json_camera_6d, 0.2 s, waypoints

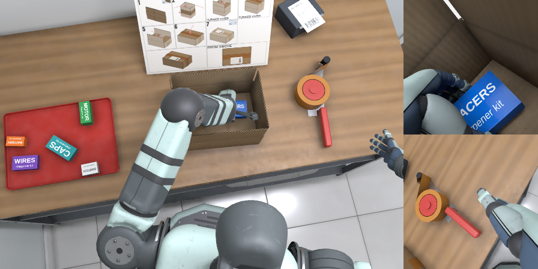R 442 17 1034, -81 -36 46, 53 -13 84, 24, tips 46 87 62, 22 120 82, 4 126 89, -15 121 82. L 100 -83 1244, 16 41 90, 0 91 -41, 62, tips 13 -3 105, 18 -77 105, 3 -77 105, -11 -78 102. Base. Camera 1222, 1 -26 -97
{"right": {"position": [0.442, 0.017, 1.034], "rotation": [0.240, -0.925, -0.295, 0.531, -0.130, 0.837], "gripper": 0.024, "thumb": [0.046, 0.087, 0.062], "index": [0.022, 0.120, 0.082], "middle": [0.004, 0.126, 0.089], "ring": [-0.015, 0.121, 0.082]}, "left": {"position": [0.100, -0.083, 1.244], "rotation": [0.987, -0.064, -0.150, -0.004, 0.911, -0.412], "gripper": 0.062, "thumb": [0.013, -0.003, 0.105], "index": [0.018, -0.077, 0.105], "middle": [0.003, -0.077, 0.105], "ring": [-0.011, -0.078, 0.102]}, "base": [0.000, 0.000, 0.000]}

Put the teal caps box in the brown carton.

{"right": {"position": [0.442, 0.017, 1.034], "rotation": [0.240, -0.925, -0.296, 0.531, -0.130, 0.837], "gripper": 0.024, "thumb": [0.047, 0.088, 0.062], "index": [0.023, 0.120, 0.082], "middle": [0.004, 0.129, 0.085], "ring": [-0.015, 0.121, 0.082]}, "left": {"position": [0.100, -0.084, 1.242], "rotation": [0.987, -0.064, -0.150, -0.004, 0.911, -0.413], "gripper": 0.066, "thumb": [0.013, 0.000, 0.105], "index": [0.018, -0.079, 0.105], "middle": [0.003, -0.080, 0.105], "ring": [-0.011, -0.079, 0.102]}, "base": [0.000, 0.000, 0.000]}
